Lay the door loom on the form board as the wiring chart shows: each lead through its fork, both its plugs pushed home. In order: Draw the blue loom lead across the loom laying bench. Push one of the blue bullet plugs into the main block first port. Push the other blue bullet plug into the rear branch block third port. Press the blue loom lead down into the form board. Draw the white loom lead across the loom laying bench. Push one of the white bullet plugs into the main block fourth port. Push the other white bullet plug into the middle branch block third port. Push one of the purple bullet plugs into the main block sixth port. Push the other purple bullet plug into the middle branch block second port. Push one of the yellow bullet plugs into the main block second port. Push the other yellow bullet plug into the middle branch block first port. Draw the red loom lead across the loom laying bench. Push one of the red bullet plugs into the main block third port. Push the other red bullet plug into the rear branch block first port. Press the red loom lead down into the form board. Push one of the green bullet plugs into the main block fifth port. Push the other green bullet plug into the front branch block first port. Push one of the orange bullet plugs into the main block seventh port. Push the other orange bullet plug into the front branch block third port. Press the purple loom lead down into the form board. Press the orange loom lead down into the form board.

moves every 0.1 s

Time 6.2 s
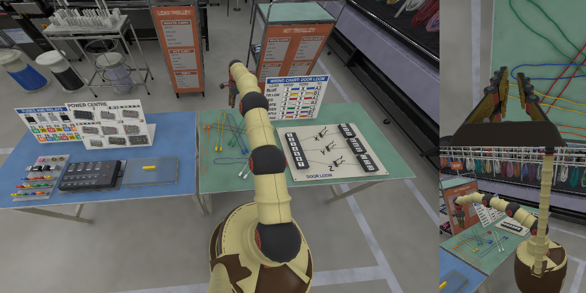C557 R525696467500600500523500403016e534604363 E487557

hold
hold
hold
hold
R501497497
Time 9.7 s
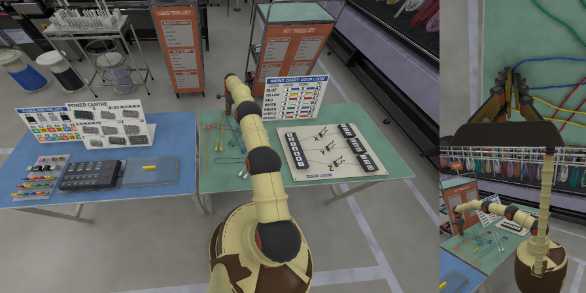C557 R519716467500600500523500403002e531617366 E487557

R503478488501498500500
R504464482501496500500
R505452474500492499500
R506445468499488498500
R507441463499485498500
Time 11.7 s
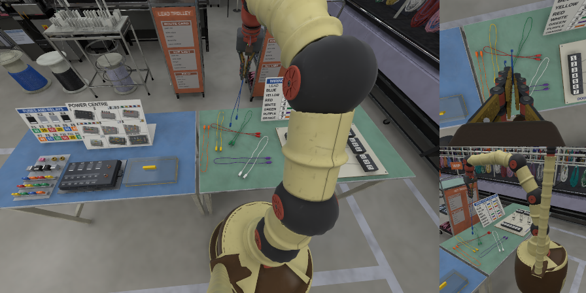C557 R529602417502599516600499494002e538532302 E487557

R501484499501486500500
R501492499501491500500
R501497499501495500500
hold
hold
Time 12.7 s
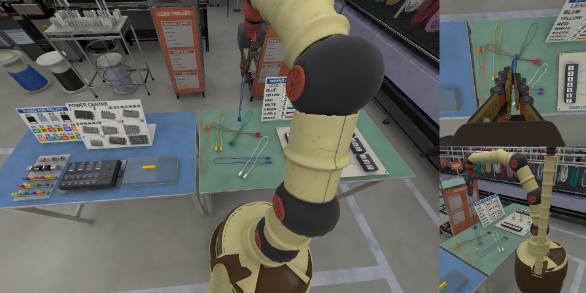C557 R529600417499599517600500506002e539531300 E487557

hold
hold
hold
hold
hold
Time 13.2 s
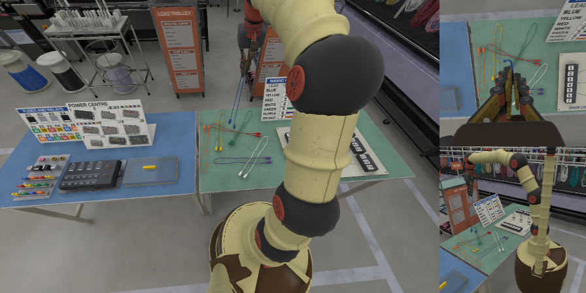C557 R529600417499599517600500506002e539531300 E487557

hold
hold
hold
hold
hold
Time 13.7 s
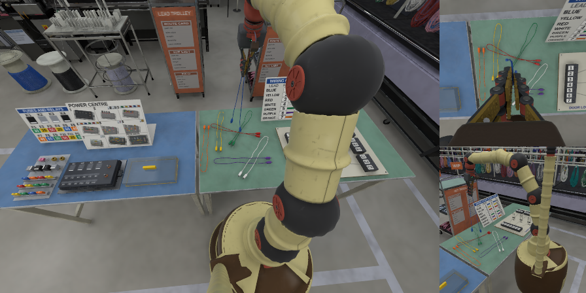C557 R529600417499599517600500506002e539531300 E487557

hold
hold
hold
B500497500
B499491500
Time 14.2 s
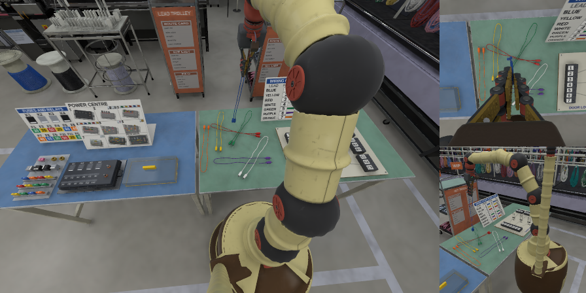C557 R529599417500599517600499506002e539531300 E487557

B497482500
B496473500
R506498499 B495465499
B494457499
B493450499
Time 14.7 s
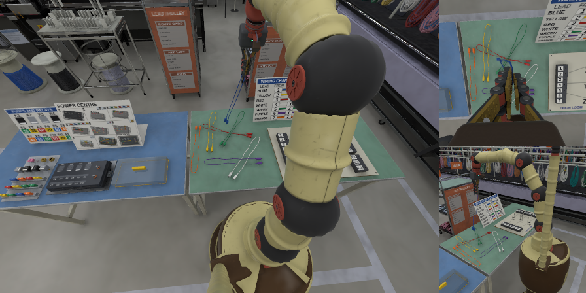C557 R530599417499599517600500506002e537531300 E487557

B492444500
B491440500
B490436499
B490434499
B491434499
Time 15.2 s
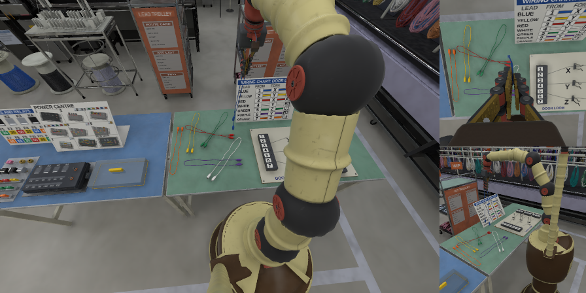C557 R529599417499599517600500506002e535531300 E487557

B491435499
B491438499
B491442499
B492446499
B493452500
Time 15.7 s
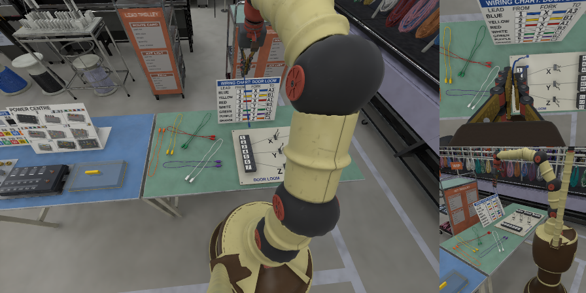C557 R529600417499599517600500506002e536531300 E487557

B494460500
B495468500
B497476500
B498485500
hold
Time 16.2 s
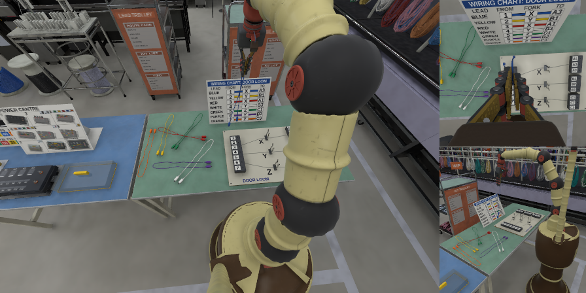C557 R528600417499599517600500506002e537531300 E487557

hold
hold
hold
hold
hold
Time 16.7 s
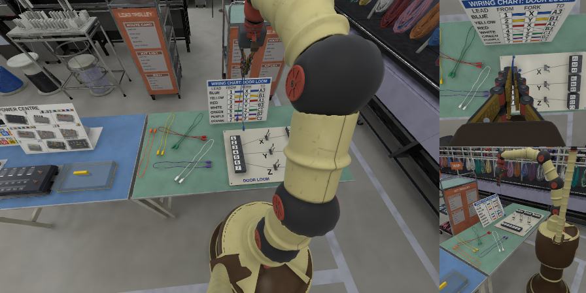C557 R529600417499599517600500506002e539531300 E487557

hold
hold
hold
hold
hold
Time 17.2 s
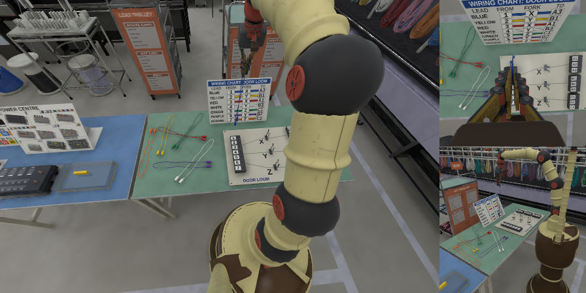C557 R529600417499599517600500506002e539531300 E487557

hold
hold
hold
hold
hold
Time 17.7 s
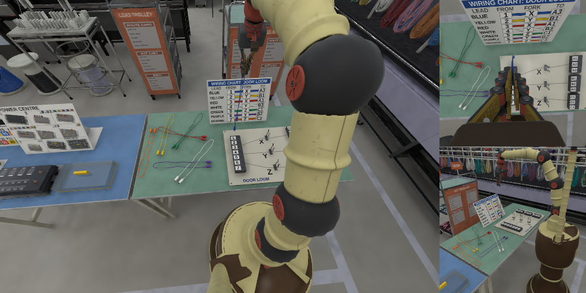C557 R529600417499599517600500506002e539531300 E487557

hold
hold
hold
hold
hold
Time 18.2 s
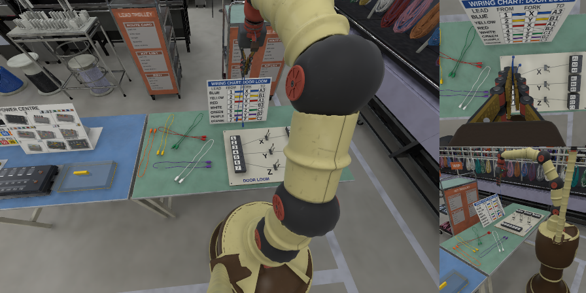C557 R529600417499599517600500506002e539531300 E487557

hold
hold
hold
hold
hold
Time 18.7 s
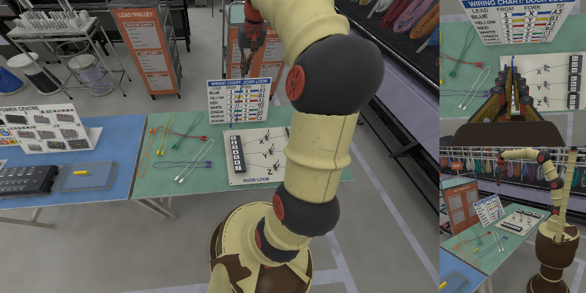C557 R529600417499599517600500506002e539531300 E487557

hold
hold
hold
hold
hold
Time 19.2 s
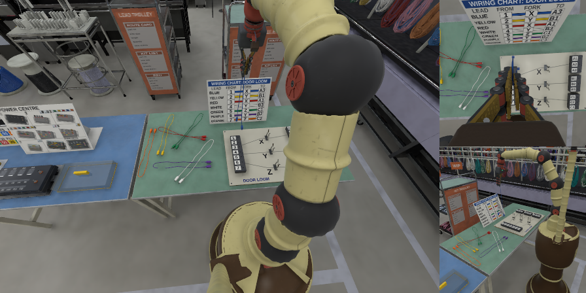C557 R529600417499599517600500506002e539531300 E487557

hold
hold
hold
hold
hold
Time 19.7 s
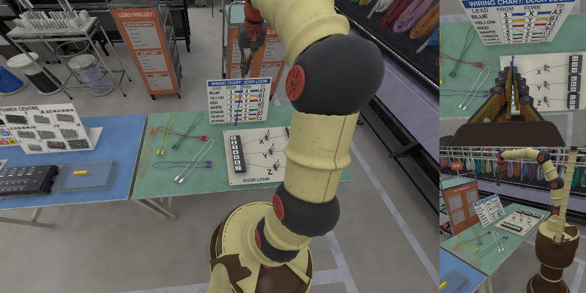C557 R529600417499599517600500506002e539531300 E487557

hold
hold
hold
hold
hold
